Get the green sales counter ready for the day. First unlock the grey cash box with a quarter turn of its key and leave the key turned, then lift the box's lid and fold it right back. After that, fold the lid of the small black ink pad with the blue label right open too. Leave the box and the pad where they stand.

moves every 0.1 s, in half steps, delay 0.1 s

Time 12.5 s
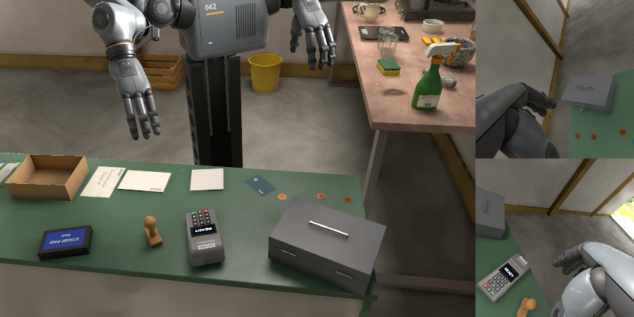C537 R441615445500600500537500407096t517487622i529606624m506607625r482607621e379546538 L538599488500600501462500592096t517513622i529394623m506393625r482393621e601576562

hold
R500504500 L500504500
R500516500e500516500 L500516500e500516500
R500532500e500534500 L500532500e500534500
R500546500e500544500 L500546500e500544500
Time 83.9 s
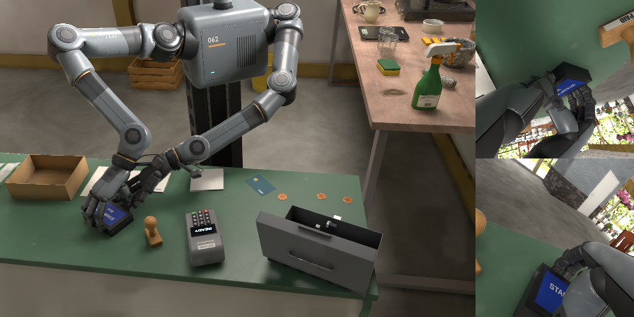C537 R409685437491599486439483423071t516503623i528590625m506591624r483592621e374599521 L417665450425460447550413495029t558397574i534355594m506347602r478356597e529643533

L498492494i500502503e504486492
L497492497e502490495
L497492497i499504505
L498490494i499505506
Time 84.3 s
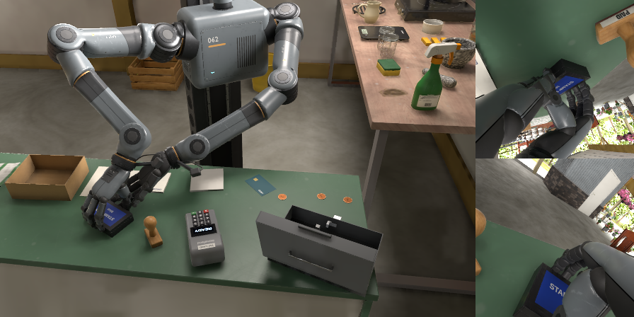C537 R409686437491599486439484423071t516503623i528590625m506591624r483592621e374599521 L417663449425461447549413495030t558397574i534354592m506347602r478356597e530641532

L498490494
L498492494i499507508
hold
Li499508508
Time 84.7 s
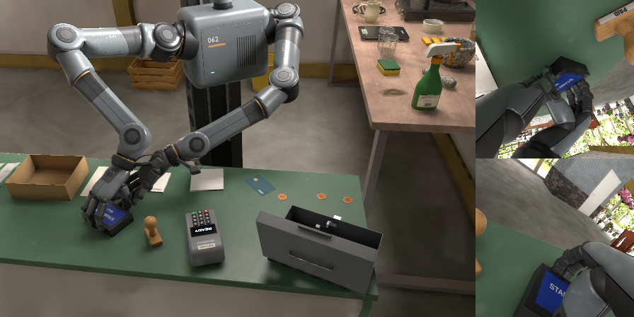C537 R409686437491599486439483422071t516503623i528590625m506591624r483593621e374599521 L417662449425461447549413494030t558397574i534354592m506347602r478356597e531639531

hold
R499520503 Li499506507
L495498493i499504505
L492496490i499504505
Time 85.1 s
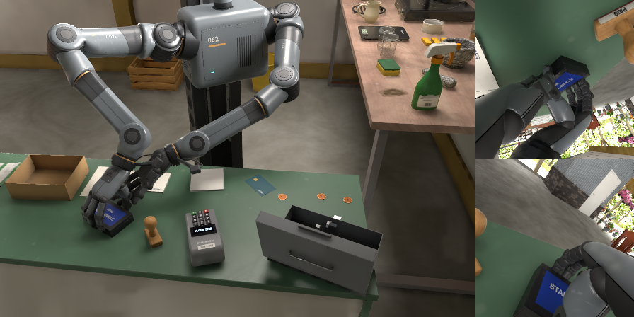C537 R410686437491599486439483422071t516503623i528590625m506591624r483593621e374599521 L418662449425462447549413493029t558397574i533357595m506347602r478356597e531639531

L492494488i499505506
L492492488i499506507
hold
Li499508509
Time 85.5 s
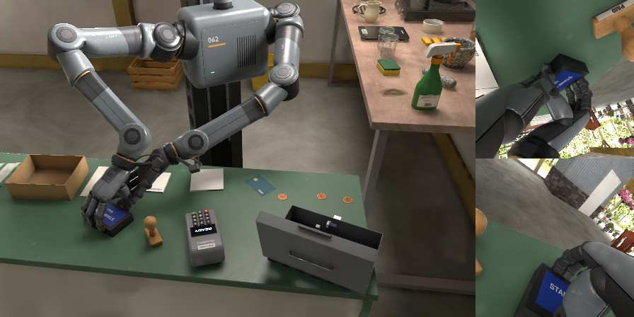C537 R410686437491599486439484422071t516503623i528590625m506592624r483593621e374599521 L417660448424463446548413493030t558397574i534354592m506347602r478356597e530637530

Li499508510
Li499509510
Li499510511
L497496491498498507500i499512513
L498492488500498511500e494504502
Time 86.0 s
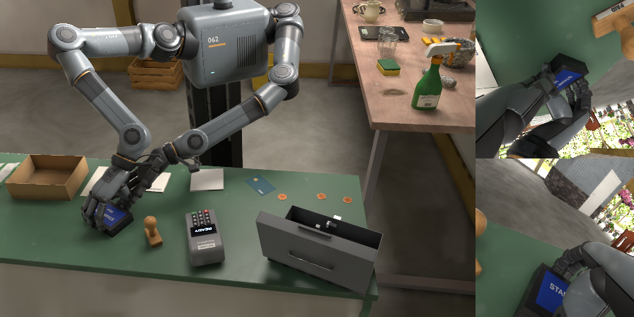C537 R409686437491599486439483422071t516503623i528590625m506592624r483593621e374599521 L417660448425463446549413492030t558397574i534354593m506347602r478356597e530637530

L499490485500500513500e492500501
L499490485500500513500i498513514e490502501
Rt503535496r500494501 L498490488e491506503
R499520504 L497490492496498508500e495508504
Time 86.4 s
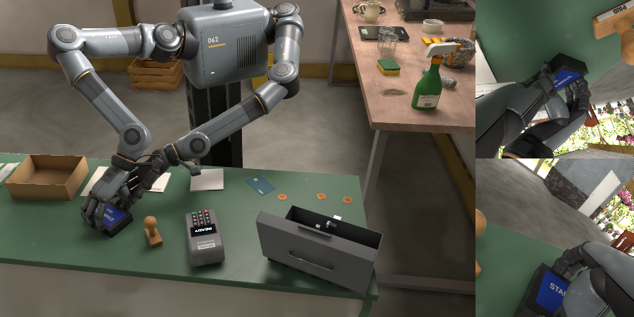C537 R409685436490599486439483422071t515504623i528591625m506592624r483594621e374599521 L418660447426461445552415489030t558397574i534353591m506347602r478356597e530635529

L495490493i498515516e493510505
Rr500495500 Li498516517e491510505
hold
Li498517518
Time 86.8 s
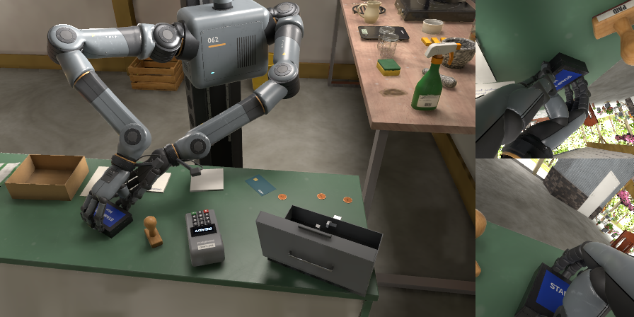C537 R409685436490598486439483423071t514504623i528591624m506593624r483594621e374599521 L418660447427461444553416489030t558397574i534353592m506347602r478356597e530635529

R500522506 L495490493496500508500i498518518
R501524508 L497488492
R501526508499500503500 L497486491499500509500i498519518
L496484489500498511500i498519519
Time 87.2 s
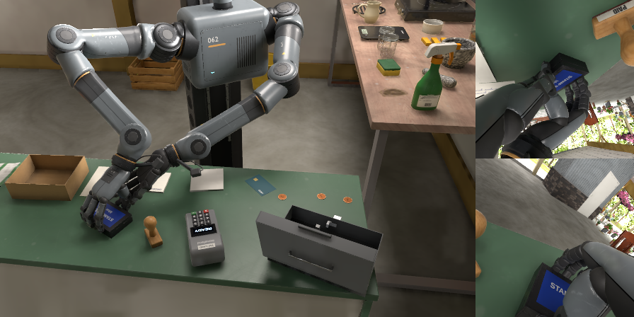C537 R409685436490598485439482422071t514505623i528591624m506593624r483595620e374600521 L418660446427461444554416488030t558397574i534354592m506347602r478356597e530634529

R499526509498502501500 L495482491i497521519
L495484493i497522521
hold
Rr500494501 Li497523519
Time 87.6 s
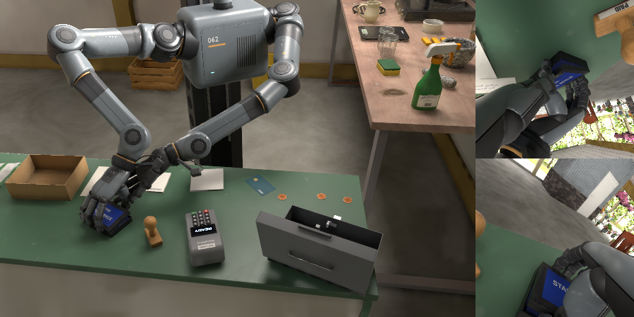C537 R409685436490598485439482423072t514505623i528593624m506594624r483597620e374599521 L418658447427461444555417487027t558397574i533361601m506347602r478356597e531633529

Li498520514
R503526509 Li498514509
R503526509 Lt499499500i499508506
Rr500494501 Li499504503
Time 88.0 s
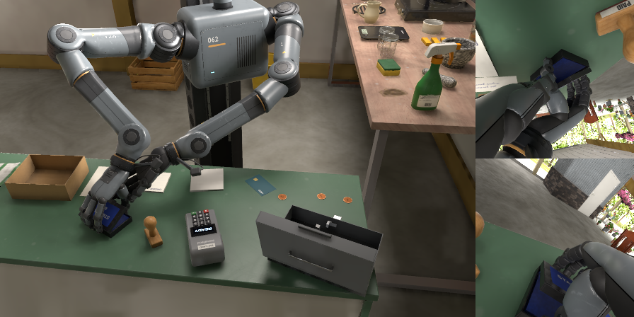C537 R409686436491599486439483423073t514504623i528594624m506595624r483599620e374599521 L418658447427460444555418487022t559397574i532371608m506347602r478356597e531633529

Li500502502
Li500502502
R503524509t503521499i499486501m500492500r500496501 Lt499500500i500501501
R503520509t500503500i500498500m500498500r500499500 L499498490i500501501e494506502
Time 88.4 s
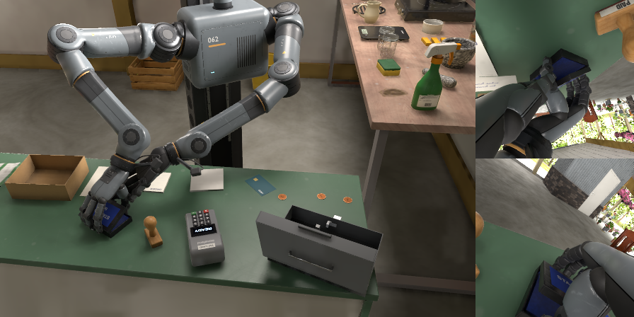C537 R409686436491599486439483423073t514505623i528594624m506595624r483599621e374599521 L418658447428460444556418487023t559397574i532367605m506347602r478356597e531634529

R501516508499500504500t500499500i500501500m500501500r500501500 L500498494t498500501i500500501e499510503
R499510504t500498500r500501500 L504498499i500499500e506520506
R498504501499500503500t499496500i500500501m500501500r500501500 L508500504i500499499e513526508
R497498499501500502500t499496500i500501500m500501500r500502500 L510502509494500500500t498499500i500499498e516528509
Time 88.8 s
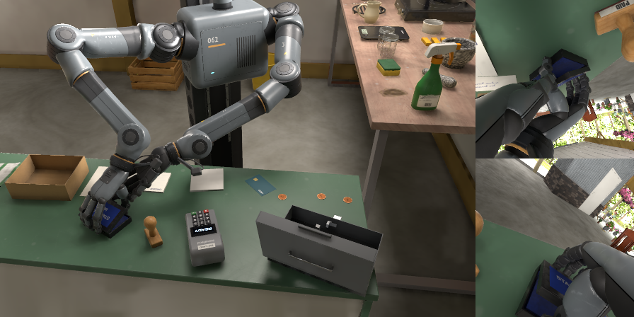C537 R409686436491599487439485423077t515503623i528598624m506597624r483601621e374599521 L419658447428458444557418488025t558397575i532364604m506347602r478356597e533635529

R495490498t500489499i500505500m500507500r499506500 L509502514495500498500i500498498e518528509
R497476497t502488499i501505500m500508500 L507506514497500497500t500500499i500496496e516524509
R499460498t502493500i500502501m500505500r500503500 L505506513497500497500i501495495e512520509
R499440498t502499501i500497501m500499500r500498500 L502506512494500494500t501500500i501495495e507516508
